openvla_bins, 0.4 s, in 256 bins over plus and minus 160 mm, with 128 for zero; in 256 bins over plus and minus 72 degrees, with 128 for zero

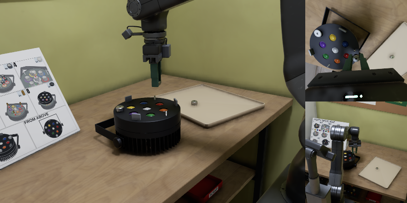R 12 -62 912, 4 94 35, 25 -34 91, 22. Base. Camera 414, -4 -94 -34

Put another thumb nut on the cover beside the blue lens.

123 146 131 128 125 127 0 128 128 128
